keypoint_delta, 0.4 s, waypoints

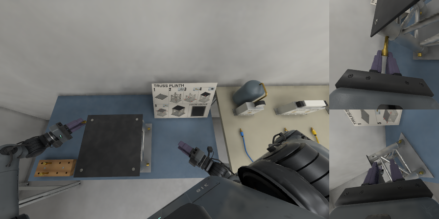R 90 667 45, -77 27 59, 7 94 -34, 34. L -472 637 171, 61 39 69, 0 87 -50, 17. Base. Camera 1631, 0 93 36, 100 0 0

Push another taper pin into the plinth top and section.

R500500499 L536501500499494503499504497 B500500500
